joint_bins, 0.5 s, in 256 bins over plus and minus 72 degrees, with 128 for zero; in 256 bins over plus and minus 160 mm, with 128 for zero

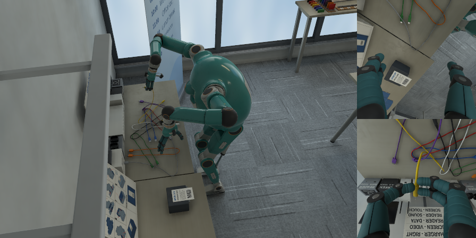R joints 93 68 -58 133 77 -92 -10, 437 -154 956, 34 1 -94, -9 100 -2, 3, tips 0 -11 129, 12 9 130, -12 9 131. L joints 83 122 -60 126 -68 82 -122, 332 423 995, 1 1 -100, -86 -51 -1, 126, tips 0 75 145, 12 -74 147, -12 -74 147. Torso joints 430. Base. Camera 378 1618 2312, -6 -72 -69, -99 13 -5

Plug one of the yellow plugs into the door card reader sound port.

115 149 148 122 155 167 27 0 128 128 128 128 128 128 128 128 128 128 128 128 128 128 128 128 255 128 128 128 128 128 128 128 128 128 128 128 128 128
